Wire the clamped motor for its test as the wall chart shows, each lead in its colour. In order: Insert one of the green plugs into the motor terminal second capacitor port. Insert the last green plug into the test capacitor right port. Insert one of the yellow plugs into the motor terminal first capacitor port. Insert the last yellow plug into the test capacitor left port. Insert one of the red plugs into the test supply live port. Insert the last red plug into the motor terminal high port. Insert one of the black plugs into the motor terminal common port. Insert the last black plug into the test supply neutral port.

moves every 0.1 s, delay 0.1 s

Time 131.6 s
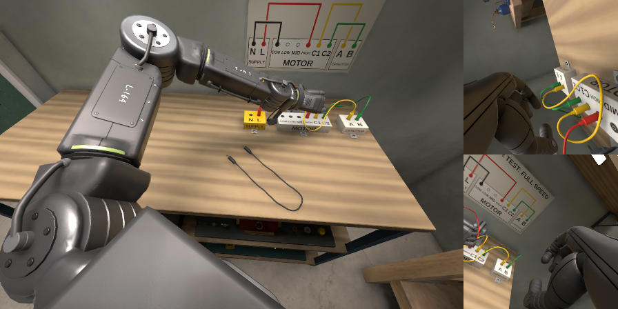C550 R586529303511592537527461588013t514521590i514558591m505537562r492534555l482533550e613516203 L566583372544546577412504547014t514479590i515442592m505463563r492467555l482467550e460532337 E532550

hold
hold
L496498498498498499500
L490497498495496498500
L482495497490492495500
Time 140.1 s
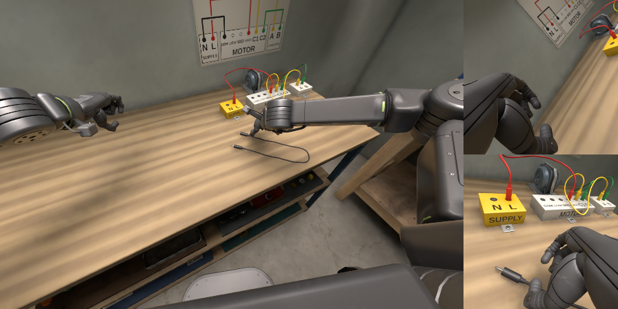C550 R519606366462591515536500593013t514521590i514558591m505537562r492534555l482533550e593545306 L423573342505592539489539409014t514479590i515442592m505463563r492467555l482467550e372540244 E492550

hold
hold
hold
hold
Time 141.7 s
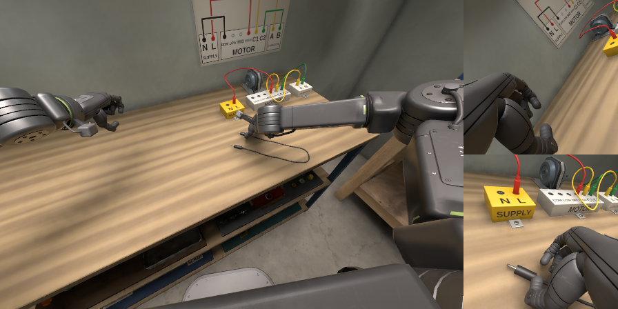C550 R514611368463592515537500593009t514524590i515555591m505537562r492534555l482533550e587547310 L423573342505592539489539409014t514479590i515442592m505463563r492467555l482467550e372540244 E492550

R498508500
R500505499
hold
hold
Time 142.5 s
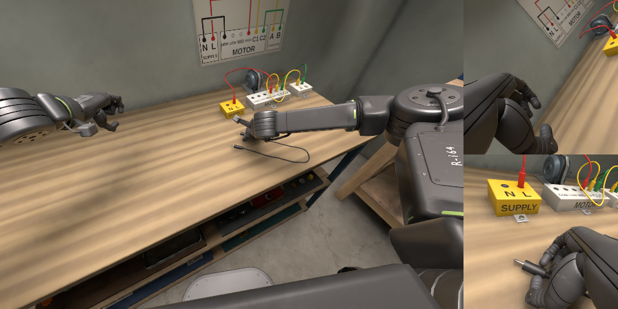C550 R512615368463592515537500593006t514526591i515553592m505537563r492534555l482533550e585549311 L423573342505592539489539409014t514479590i515442592m505463563r492467555l482467550e372540244 E492550

Ri501494500
Rt500501500i501494500
Rt501501498i501497497m500500499
R500500499500499500500t501507496i501494495m500500497r500500498l500500498
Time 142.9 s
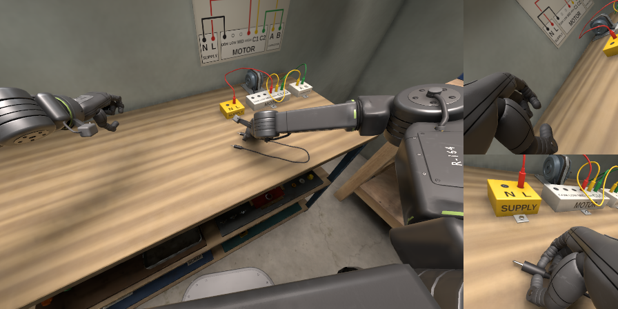C550 R512615368463592515537500593003t514526591i516548593m505537563r492534555l482533550e585549311 L423573342505592539489539409014t514479590i515442592m505463563r492467555l482467550e372540244 E492550

R500499499t502511494i502491493
R501497499t501510495i501492495m500500497r500500498l500500498
R501493499t501511495i501490495m500500497r500500498l500500498
R501485499r500500498
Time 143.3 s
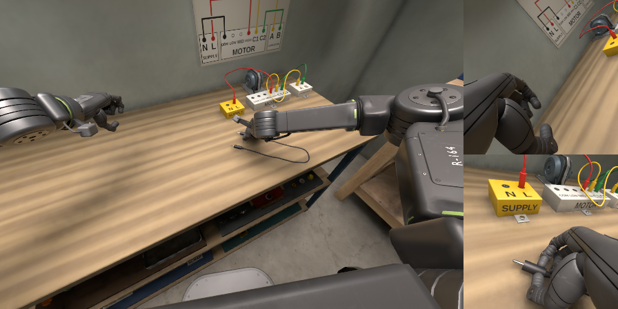C550 R512614368463592515536500593001t515528589i516547590m505537559r492534553l482533548e586549311 L423573342505592539489539409014t514479590i515442592m505463563r492467555l482467550e372540244 E492550

R500476499m500500497r500500498l501500498
R500471499t502511495r500500498
R500471499
R501480499m500500498r500500498l500500498
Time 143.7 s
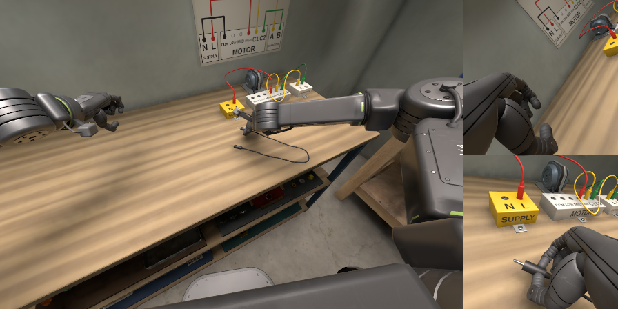C550 R512607368463592515536500593001t515528590i516547591m505537556r492534551l483533546e586546310 L423573342505592539489539409014t514479590i515442592m505463563r492467555l482467550e372540244 E492550

hold
hold
Rm500501498r500501498l500501499
hold
hold
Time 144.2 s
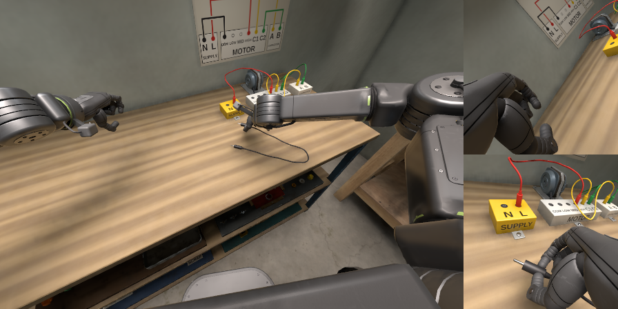C550 R512604368463592515536500593002t515528590i516547591m505537553r492534548l482534544e587544309 L423573342505592539489539409014t514479590i515442592m505463563r492467555l482467550e372540244 E492550

R501495503501499498500t503518490i504484490r499501500l500501500
R501490507501497494500t504525483i505478483m500500501
R502483513502495488500i506478482
R503476519503492481500t504526482i506477481r500501499
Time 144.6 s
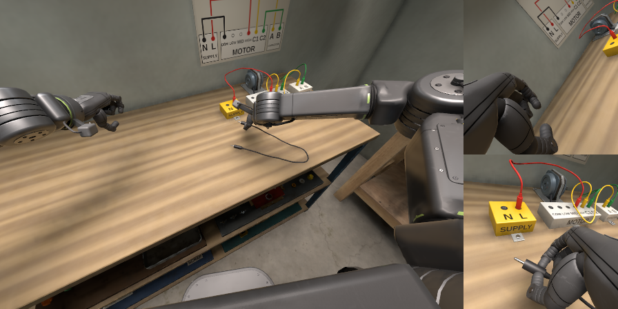C550 R513602370466593515535498594001t515529590i516547591m505538553r491535548l482535543e587543310 L423573342505592539489539409014t514479590i515442592m505463563r492467555l482467550e372540244 E492550

R504469526504489475500m500500499
R504464531504487471500i506476480l500500499e469470506
R505465534505486468500
R505468536505485467500
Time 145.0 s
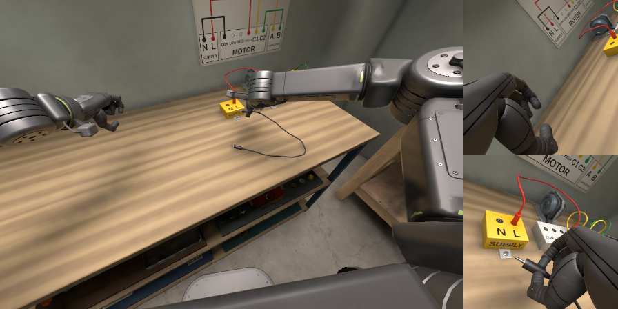C550 R515593379490598515521487597000t515529590i515547592m505538552r491536547l482535543e580536311 L423573342505592539489539409014t514479590i515442592m505463563r492467555l482467550e372540244 E492550

R506476537506485466500
R506483538506485466500
R506490538506485466500
R507494539505485466500
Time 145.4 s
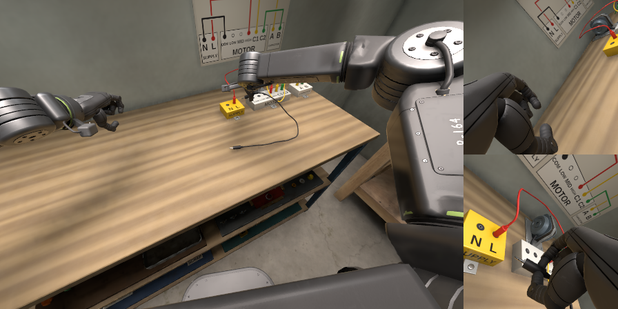C550 R517585391524595522497478598000t515530590i515547592m505538552r491536547l482535542e568529313 L424573342505592539489539409014t514479590i515442592m505463563r492467555l482467550e372540244 E492550

R507497538505485466500
R507498538506485467500e468515508
R507499538506484467500e472521508
R508500538506484467500e475528509
